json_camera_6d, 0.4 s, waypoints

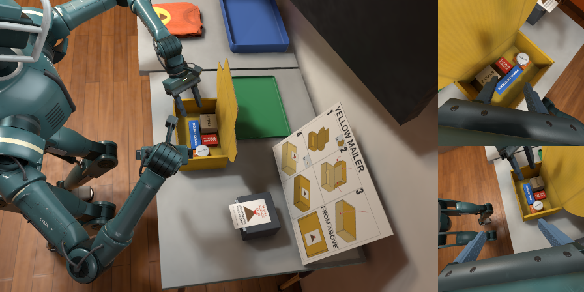R -147 17 947, -15 -6 99, 99 -3 15, 110. L -91 -126 1150, 28 82 50, -75 51 -42, 55. Base. Camera 1060, 12 -52 -85
{"right": {"position": [-0.147, 0.017, 0.947], "rotation": [-0.024, -0.997, -0.067, 0.989, -0.033, 0.146], "gripper": 0.110}, "left": {"position": [-0.091, -0.126, 1.150], "rotation": [0.604, 0.260, -0.753, -0.747, 0.514, -0.422], "gripper": 0.055}, "base": [0.000, 0.000, 0.000]}

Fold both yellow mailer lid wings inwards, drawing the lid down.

{"right": {"position": [-0.061, 0.029, 0.948], "rotation": [-0.031, -0.997, -0.069, 0.988, -0.041, 0.150], "gripper": 0.059}, "left": {"position": [-0.063, -0.205, 1.138], "rotation": [0.479, 0.330, -0.814, -0.857, 0.377, -0.351], "gripper": 0.039}, "base": [0.000, 0.000, 0.000]}
